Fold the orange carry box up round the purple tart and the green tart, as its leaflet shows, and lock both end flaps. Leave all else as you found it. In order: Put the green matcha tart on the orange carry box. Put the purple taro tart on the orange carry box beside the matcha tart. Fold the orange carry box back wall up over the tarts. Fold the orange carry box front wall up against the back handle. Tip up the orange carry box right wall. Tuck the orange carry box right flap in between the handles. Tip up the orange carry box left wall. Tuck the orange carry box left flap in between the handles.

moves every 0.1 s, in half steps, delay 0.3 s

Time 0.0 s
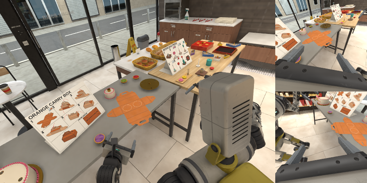C537 R574649416420549465449477583110e662668400 L468642348511537592592532477110e461683260

hold
R500496500 L500496500
R500482500e500482500 L500484500e500482500
R500466500e500466500 L500466500e500466500
R500454500e499456502 L500454500e497454501
R500450500e496456505 L500450500e495450502
R500452500e497458503 L500452500e496452500
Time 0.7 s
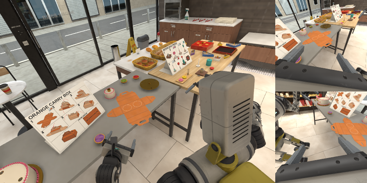C537 R574646416420549464449478583110e662666400 L468639348511537592592532477110e461682260

R500460500e500460500 L500458500e500460500
R500462500e501460498 L500462500e502462501
R500460500e501458498 L500462500e503462499
R500460500e501458498 L500460500e503460499
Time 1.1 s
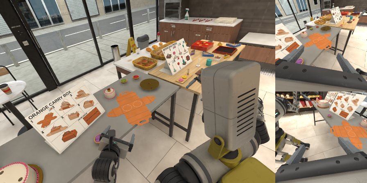C537 R574636415420549465449477583110e661657401 L468628348511537592592532477110e460671260

R500468500e504460495 L500466500e505466498
R500480500e504472495 L500480500e507480499
R500494500
hold
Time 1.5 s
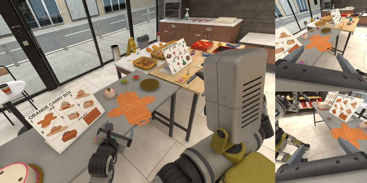C537 R574627416420549465449477583110e661648401 L468620348511537592592532477110e460662260

hold
hold
hold
B501500498
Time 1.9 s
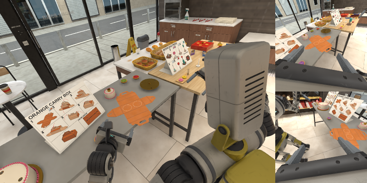C537 R574626416420549465449477583110e662644400 L468618348511537592592532477110e462660260

B502500492
B505500484
B508500475
R502500501 B511500466
L501500503 B514499458
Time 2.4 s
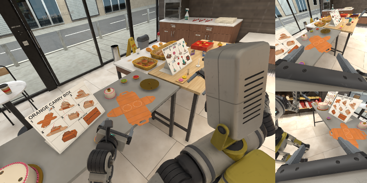C537 R576626416420549466450477584110e663644400 L468618350512537592591532475110e461660261

B516499451
B518499444
B520499438
B521499433
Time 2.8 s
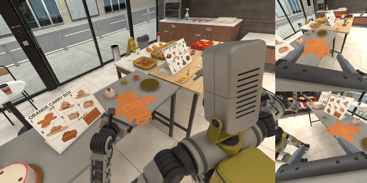C537 R586626420417549475460477589110e669644394 L472618366522537590588532465110e455660277

R502500501 B523499428
B524498424
B525498422
L502500501 B525498420
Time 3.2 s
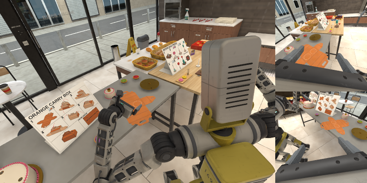C537 R604626424413549492478477595110e681644383 L482618393539537584580532449110e448660307

B526498418
B526498418
B526498419
B525498421
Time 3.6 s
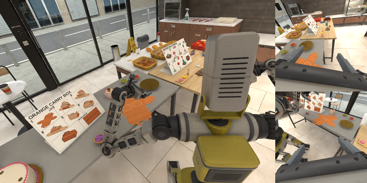C537 R628626423414549513501477597110e692644366 L501618423558537572565532431110e448660347

B524498424
B523499427
B522499432
B520499437
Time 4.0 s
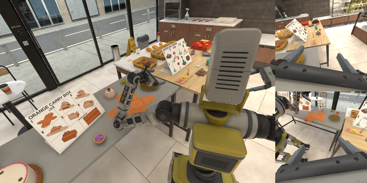C537 R651626417419549533525477594110e699644345 L528618448574537556546532417110e458660387

B518499443
B516499450
L498500499 B514499457
R499500502 B511500465
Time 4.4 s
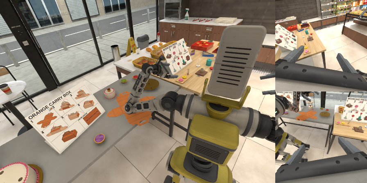C537 R668626408428549549544477587110e701644327 L555618463584537540529532410110e474660419

B509500473
B506500482
L498500499 B503500490
R498500499 B501500498
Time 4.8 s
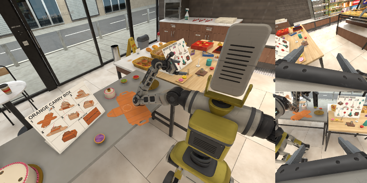C537 R678626401434549557554477581110e700644316 L572618469588537529518532407110e487660437

R497500501 B501500505
L499500502 B501500511
B502500517
B504500522
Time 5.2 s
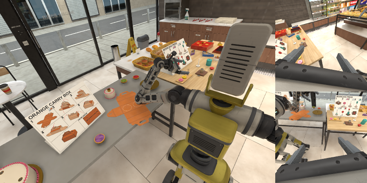C537 R679626400436549559556477580110e700644313 L575618470589537527515532407110e491660441

B505500527
L500500500 B505500533
B506500538
L498500499 B507500543
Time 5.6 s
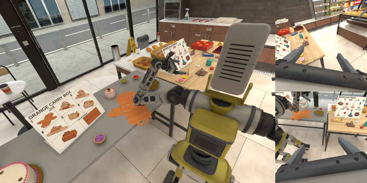C537 R677626406432549555551477583110e702644320 L569618471587537532521532408110e488660437

R499500502 B508501548
B508501552
B509500557
B509500561
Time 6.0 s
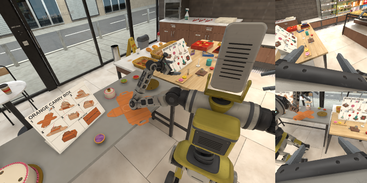C537 R672626420426549546541478589110e708644336 L557618471583537543532532411110e481660429

L500500500 B510501565
B511501568
R499500502 B511501571
B512501574
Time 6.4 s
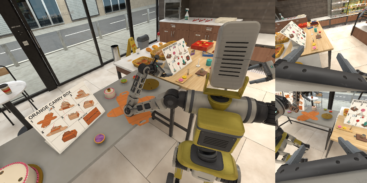C537 R662626439419549533524478594110e711644362 L539618468574537557547532418110e473660414

B512501577
B512501580
B512501582
B513501583
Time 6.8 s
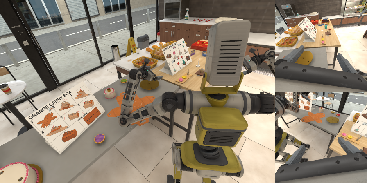C537 R644626459414549514503478597110e710644394 L518618461560537571564532430110e466660394

L500500500 B513501584
B513501585
B513501585
B514501585
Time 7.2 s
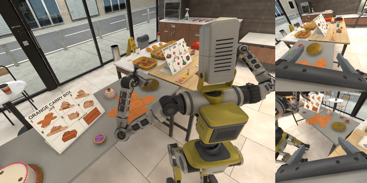C537 R620626477413549492479478595110e700644430 L497618447540537584579532448110e463660369

B514501585
B513501584
B513501583
B513501582
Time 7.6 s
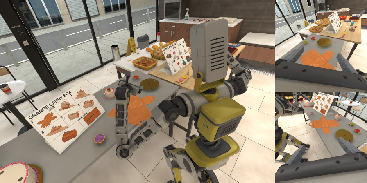C537 R591626488418549470455478586110e680644463 L480618428517537591590532471110e467660344

B512501580
B512501578
B512500576
B511500573
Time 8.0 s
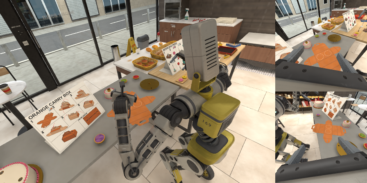C537 R561626492428549450435478572110e653644490 L469618405493537593595532494110e477660321

B510501569
B510501565
B510501562
B509500558
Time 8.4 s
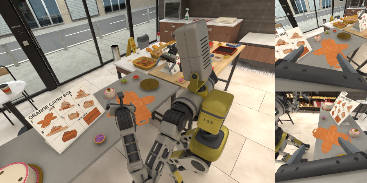C537 R534626488442549435420478556110e623644508 L464618383473537589593532516110e491660302

B509500554
B508500549
L499500502 B507500544
B506500539
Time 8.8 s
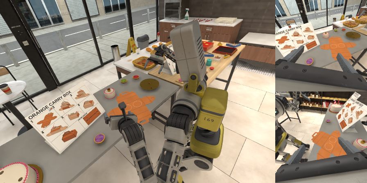C537 R512626481454549426411478540110e596644517 L463618365457537582589532533110e506660290

R502500501 B505501535
B504501529
B504500524
B503499518
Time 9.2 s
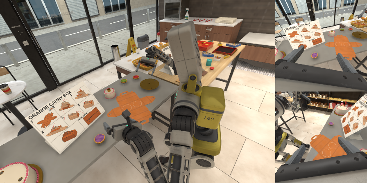C537 R499626474464549420407478528110e576644520 L465618352446537576584532544110e517660283

R501500503 L498500504 B502500512
B501500507
hold
L500500500
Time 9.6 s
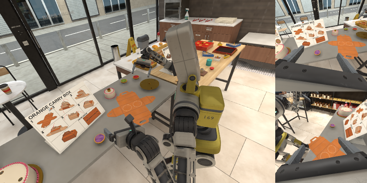C537 R492626469470549418405478522110e565644521 L466618346441537572581532549110e524660280

hold
hold
R494504508499508497500 L489512504
R489510521500516496500 L476528511
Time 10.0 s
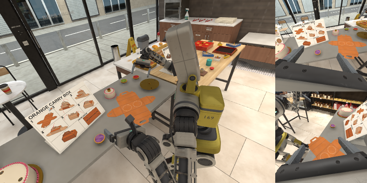C537 R491626469470549418405477521110e563644521 L466618345441537572580532550110e525660279

R479518539499530491500 L458556521499498497500
R469524552497542486496 L445578531499496497500
R465528561498550484500 L445592542499496497500
R465532566499552482500 L450596550499496497500
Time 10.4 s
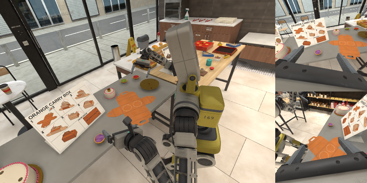C537 R490627472465550421406480529110e565644521 L462622347441537572580532550110e526661280

R465532566499552482500 L462588553499496497500
R465532566498552484497 L472576551498494495497
R466530568498552484500 L469560546496482483500
R469530567498552484500 L466546538493470471496
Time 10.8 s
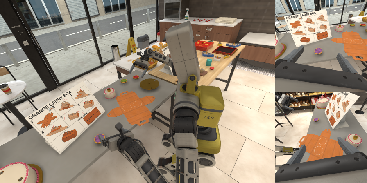C537 R482634485445555437422492562106e574641523 L451642356440539570580530552110e529664281

R474524554499542487500 L471528527493470471500e423404482
R483518540499532491500 L477514514493474475500e433418493
R485516535501528492500 L480510507494476478500e442476519
R483518539499530491496 L479508508494476478497e438534547
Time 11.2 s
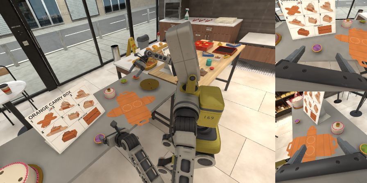C537 R474640499432562461450501587103e577638523 L444655365437551559575521562103e520657279

R479522548498536488500 L478508517492472473500e420564581
R476528557500544485500 L473508523490466467496e405550599
R475530563498548484500 L472508525489462465500e406522603
R473530567498552484496 L472508525488460462496e413498600
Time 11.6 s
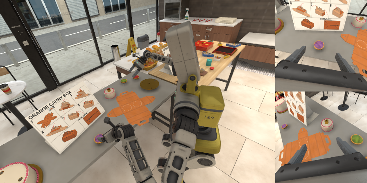C537 R470644508429567476472504596099e575638523 L439657367438564545565511575100e506651283

R475530568498552484500 L474510524489460460500e427472584
R476532566499552482500 L475516522490462463500e442450560
R478532567499552482500 L472530519493474475500e466458529
R476532566501552483497 L470544515496488489500e487480510
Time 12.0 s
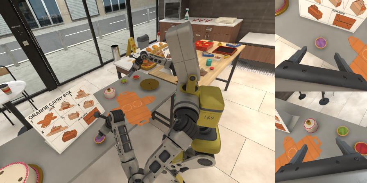C537 R464651522434575501509506599095e568640523 L433659373449583523543501590092e486657304

R478534562501552483500 L474550510e501506503
R478538556498550484500 L480546507
R478544547499534491500 L485534504
R475550537 L490520502
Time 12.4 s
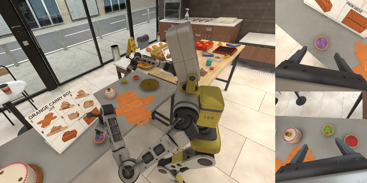C537 R459658536449583524547503588092e555641520 L427666377459591511528500596092e477649312

R477552527 L497508503
R479544517
R485530509 L500500500
R492518508500500500500
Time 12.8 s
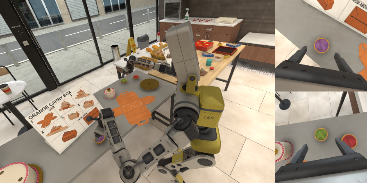C537 R454668546460586533564500577092e544642516 L424673377459591512528500596092e478652313

R496508505
hold
hold
hold
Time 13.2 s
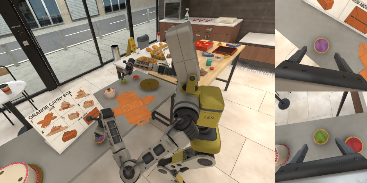C537 R451674548460586533564500577092e541644514 L424673378459590512528500596092e478652313

R497508503 L497508501
R491520507 L492520503
R482536512 L484538506
R476548516 L478550510
R472552519 L477556512
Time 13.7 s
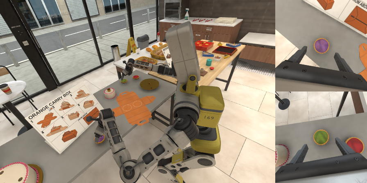C537 R450675548460586533564500577092e541644514 L424674378459590512528500596092e478652313

R472552519 L477556512
R478542515 L482546507
R484532511 L485532504
R492516508 L492516503
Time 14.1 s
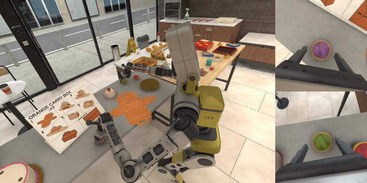C537 R445685552460586532563500577092e535646510 L419685380459591512528500596092e479655315

L497506501
hold
R500500500500500500470 L501500498500500500471
hold
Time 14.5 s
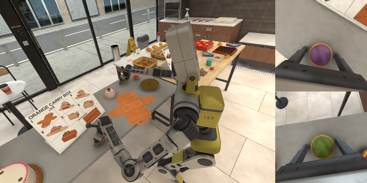C537 R442691554460586533563500577092e530646506 L416691381459591512528500596092e479658317

hold
hold
R501496498 L500498500
R501484498 L500486500
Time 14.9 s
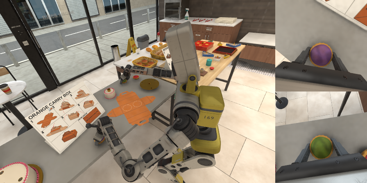C537 R442691554460586533563500577068e530646506 L416691380459591512528500596069e479658317

R503470499 L502468501
R503450497 L504450500500500500497
R508438491 L511438496
R509442473500496500500 L515440485500502500500
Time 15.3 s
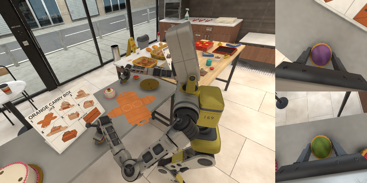C537 R442689554460586533563500577064e530646507 L416689380459591512528500596065e479657317

R507456453500492500500 L522450475500506500500
R506476426500486500500 L526470461500508500500
R504490404500482500500 L526484455500512500500
R505500393499480497500 L522494464500510500500
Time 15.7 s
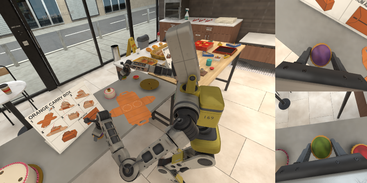C537 R444677550459586532562500579063e533643510 L419677378459590512529500596064e477653315

R503502388498478499500 L514498478500506500500
R503502388500478500500 L507500490
R503502388500478500500
R503502386498478499500
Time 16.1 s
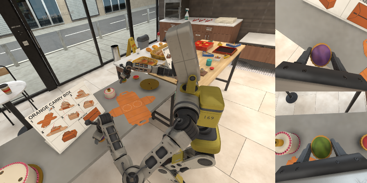C537 R445674529456586526551500586063e539646512 L425674370460590515536500593063e481651306

R503502386498478499500
R503502386498478499500
R503502388500478500500
R503502388500478500500
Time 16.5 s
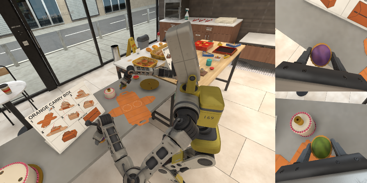C537 R447675504452586519536500593063e540649512 L425674370460590515536500593063e482651304

R503500386498478499500
R505500387498478499500
R504500389500478500500e463516465
R504500389500478500500
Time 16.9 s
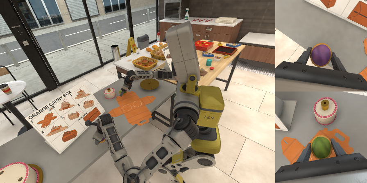C537 R448675479449586511520500598063e536652508 L425674370460590515536500593063e482651304

R505502387500478500500
R504500389500478500500
R504500389500478500500
R504500390498480499500
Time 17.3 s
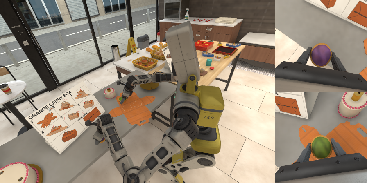C537 R450675455448586502504500600063e528655501 L425674370460590515536500593063e482651304

R504500395498480499500
R504500410500482500500
R505500428500486500500
R503500451500490500500
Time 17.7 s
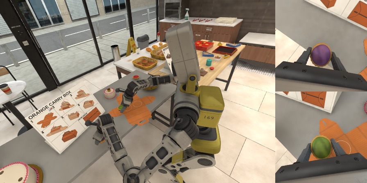C537 R451675431449586494488500599063e519656490 L425674370460590515536500593063e482651305

R502500470
hold
hold
hold
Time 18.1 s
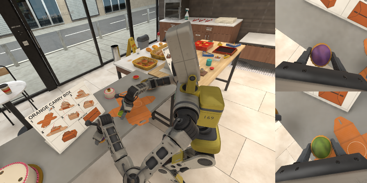C537 R452676417450586489479500598063e513656481 L425674370460590515536500593063e482651304

R500500500
B500500499
B500500492
B499500478
B498500463
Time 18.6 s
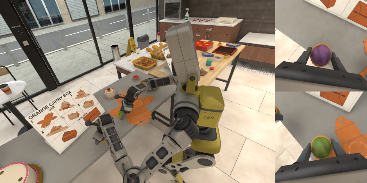C537 R452676416450586489478500598063e513656480 L425674370460590515536500593063e482651304

R501498503 L501498503 B497500450
B496500440
R501500503 L499500502 B496500432
L499500502 B496500429
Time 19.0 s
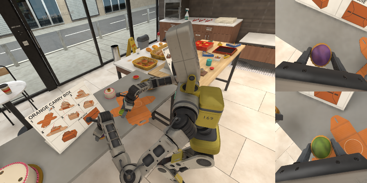C537 R454676423449586492485500599063e519656483 L424674378461590518542500591063e477651310

B496501430
B496501434
B497500442
B498500453
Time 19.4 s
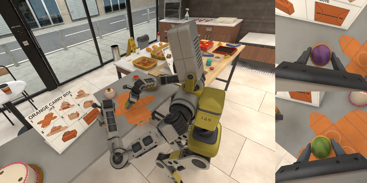C537 R464676445449586502504500600063e539656491 L426674407466590525559500581063e464651329

B498500466
R499498497 L499500497 B499500480
R499498497 L500498496
hold
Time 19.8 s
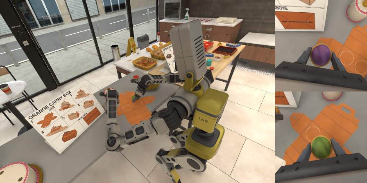C537 R476676462450586511522500598063e558656494 L432674432470590531573500569063e456651349

R498500499
hold
hold
R500508500
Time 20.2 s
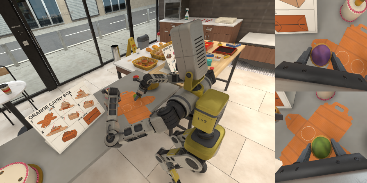C537 R479675465450586513525500597063e562656494 L433673436472590532575500566063e455651352

R498518499
R499532497
R497544497
R497548497
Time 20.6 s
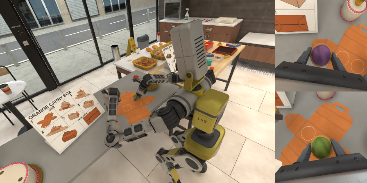C537 R479677465450586513525500597063e562656494 L433673436472590532575500566063e455651352

R497544497
R498534499
R500524500
R500514500
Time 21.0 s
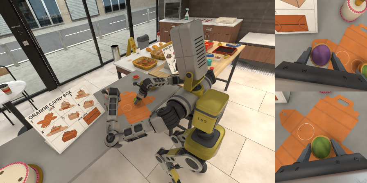C537 R478686464451586513526500597063e564660493 L433673436472590532575500566063e455651352

R500504500500500500521
hold
hold
hold
